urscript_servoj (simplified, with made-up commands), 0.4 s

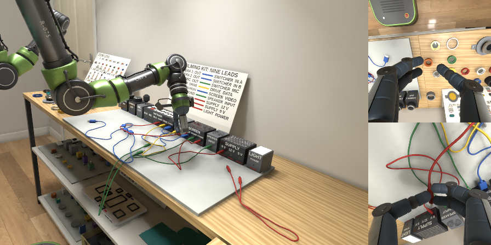R joints 9 11 98 -41 -111 -80, 513 -364 105, 13 -4 -99, 51 86 3, 1, tips 0 -6 127, 12 11 131, -12 12 130. L joints 16 -3 138 -38 -109 -137, 372 370 231, 0 0 -100, 18 98 0, 24, tips 0 21 146, 12 -19 147, -12 -20 147. Torso joints 727. Base. Camera -102 -966 447, 68 66 -33, 71 -70 7
right: servoj([0.1651, 0.1854, 1.7051, -0.7182, -1.9433, -1.4009])
right: rq_move(253)
right: set_thumb([0.000, -0.006, 0.127])
right: set_index([0.012, 0.011, 0.131])
right: set_middle([-0.012, 0.012, 0.130])
left: servoj([0.2772, -0.0580, 2.4032, -0.6602, -1.9048, -2.3897])
left: rq_move(206)
left: set_thumb([0.000, 0.021, 0.146])
left: set_index([0.012, -0.019, 0.147])
left: set_middle([-0.012, -0.020, 0.147])
set_torso([0.727])
set_base([0.000, 0.000, 0.0000])

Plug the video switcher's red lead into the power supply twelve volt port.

right: servoj([0.1682, 0.1889, 1.7121, -0.7319, -1.9411, -1.4245])
right: rq_move(255)
right: set_thumb([0.000, 0.007, 0.119])
right: set_index([0.012, -0.005, 0.121])
right: set_middle([-0.012, 0.001, 0.123])
left: set_index([0.012, -0.019, 0.146])
